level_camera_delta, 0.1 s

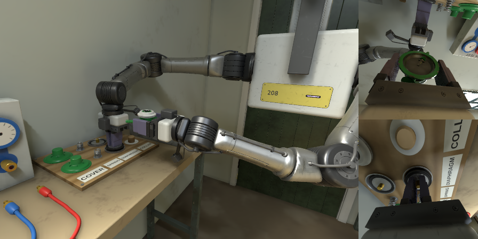R -218 253 587, 0 100 0, 87 0 -50, 10. L -89 153 511, -87 0 49, -49 0 -87, 78. Base. Camera 294, 1 27 96, 100 -4 0

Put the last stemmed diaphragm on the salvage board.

R499509500500500500490 L500499500500500500490
